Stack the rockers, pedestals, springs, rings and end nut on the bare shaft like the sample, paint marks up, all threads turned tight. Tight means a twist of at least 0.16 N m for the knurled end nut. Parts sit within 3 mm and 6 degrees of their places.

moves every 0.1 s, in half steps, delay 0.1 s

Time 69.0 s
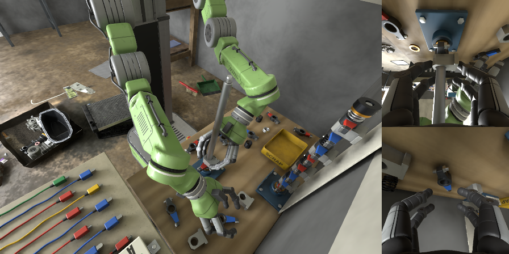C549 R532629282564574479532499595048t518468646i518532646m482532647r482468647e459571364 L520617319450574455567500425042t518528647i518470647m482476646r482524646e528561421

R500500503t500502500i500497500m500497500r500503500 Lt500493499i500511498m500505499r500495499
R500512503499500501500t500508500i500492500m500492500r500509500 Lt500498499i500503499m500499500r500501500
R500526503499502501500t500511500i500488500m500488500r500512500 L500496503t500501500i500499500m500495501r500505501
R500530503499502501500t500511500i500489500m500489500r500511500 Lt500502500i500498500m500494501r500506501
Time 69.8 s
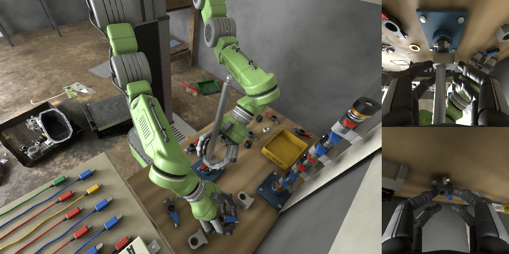C549 R532635282563574478533500595024t518480646i518520646m482512643r482488643e459571364 L520616319450574455567500426047t518531647i518468647m482475646r482525646e528561421

Rt500527487i500463480m500478488r500522488 L525456536500476500500i500494500m500489500r500511500
Rt500526488i500464481m500480489r500521489 L543460558500462500500i500497500
R498498504t500525489i500464482m500480490 L555466572500452500500r500504500
R498484504500502500500t500524490i500466483m500481490r500519490 L566480583501446501500m500498500
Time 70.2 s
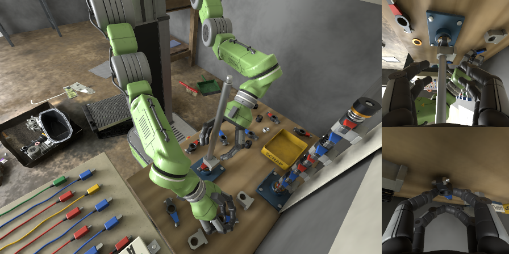C549 R532635282563574478533500595022t518481645i518519645m482505641r482495641e459571364 L525607325459574448578499437061t518538647i518461647m482463647r482537646e526566431

R496464504500506500500t500523491i500468485m500483491r500517491 L573494588500446503500
R493434504500514500500t500521492i500469486m500485492r500515492 L577508589500446500500
R488412508499522501500t500519493i500472488m500487494r500513494 L580516589500448500500
R484392512499528501500t500516493i500475490m500490495r500510495 L580518589500448500500
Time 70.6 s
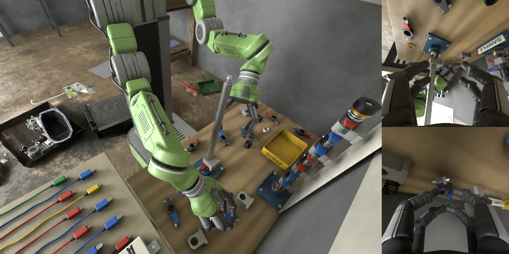C549 R531628282562575475537500593023t518481646i518519646m482505641r482495641e458572367 L540605342481574436596500471062t518539647i518461647m482462646r482538646e521572452

R481378515500534500500t500514495i500478492m500493497r500507497 L580518589500448500500
R478372515500538500500t500512495i500482493m500496498r500504498 L579516588501446499500
R477372516500540500500t500511496i500483494m500498499r500502499 L577516587501446499500
R477372516501540501500t500510497i500485495m500499500r500501500 L576520585500446497500
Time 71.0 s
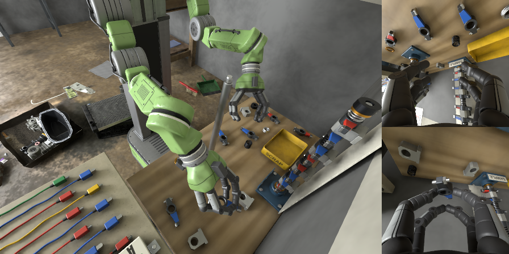C549 R527605285554575461558501582023t518480646i518520646m482506642r482494642e456573375 L557608360505574433600501508062t518539647i518461647m482461646r482538646e514574467

R477372516501540501500t500510497i500486495m500499500r500501500e514478501 L577526584499444499500
R475372517501540501500m500499500e522476491 L576532579500444500500
R475372520503540500500t500509497i500487496m500500499r500500499 L574540574501446499500
R477370522501538499500t500508497i500488496m500501500r500499500 L563550556501454499500
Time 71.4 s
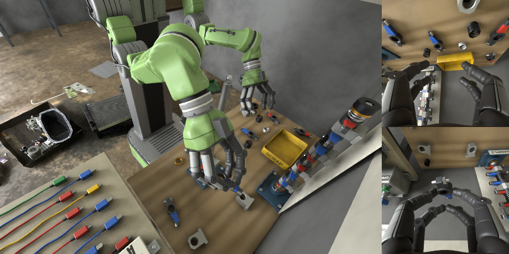C549 R520576288538575447581501559024t518480647i518520646m482507643r482493643e459567376 L575614379532574441587501549062t518539647i518461647m482461646r482538646e507575477

R478372529501536501500i501489497m500502501r500498501 L549556539501466499500
R480376546501534501500m500501500r500499500 L532550520500478497500
R486380562501532501500t500510496i501486495m500498499r500502499 L515538508
R497396582500534500500t500509497i501486495 L504520502
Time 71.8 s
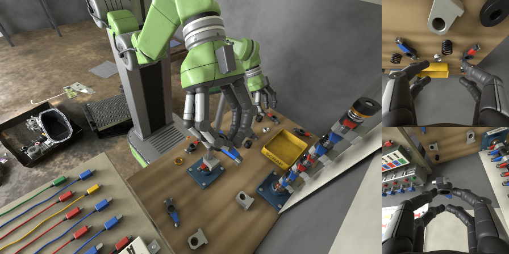C549 R516554293526576440592500540024t518480646i518520647m482509643r482492643e464559374 L584624386544575449575500566062t518539647i518461647m482461646r482538646e507576477

R508416591499536501500t500510497i501485495
R519444591499536501500t500510496i501484494m500497499r500503499
R527468579497532500500i501484494
R525490559497524500500m500498499r500502499e516476535 L500500500e501502499
